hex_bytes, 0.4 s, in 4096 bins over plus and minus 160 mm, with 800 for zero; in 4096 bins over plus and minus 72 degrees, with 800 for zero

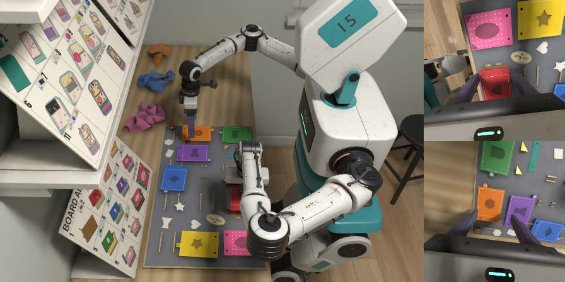R -71 982 1061, 0 100 0, -1 0 -100, 96. L 112 1007 702, 0 100 0, -100 0 1, 87. Base. Camera 1863, 0 71 70, 100 -1 0

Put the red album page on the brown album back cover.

80080080080080080040080080983780080080067F800800800
